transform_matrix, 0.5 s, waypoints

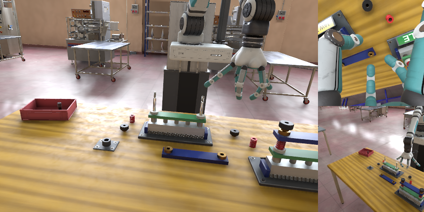R 627 152 197, -1 0 -100, 99 13 -1, 56, tips 0 -36 147, 110 -35 132, 21 29 147, -22 29 146, -113 -37 129. Camera 1343 -81 411, -93 -6 -37, -8 100 4
matrix: -0.133 0.991 -0.006 0.627 0.991 0.133 -0.004 0.152 -0.003 -0.007 -1.000 0.197; gripper: 0.056; thumb: 0.000 -0.036 0.147; index: 0.110 -0.035 0.132; middle: 0.021 0.029 0.147; ring: -0.022 0.029 0.146; little: -0.113 -0.037 0.129

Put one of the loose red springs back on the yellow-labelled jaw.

matrix: -0.220 0.976 -0.004 0.635 0.976 0.220 -0.003 0.216 -0.002 -0.005 -1.000 0.099; thumb: 0.000 -0.037 0.146; index: 0.114 -0.037 0.128; middle: 0.022 0.029 0.146; ring: -0.021 0.029 0.147; little: -0.112 -0.037 0.130
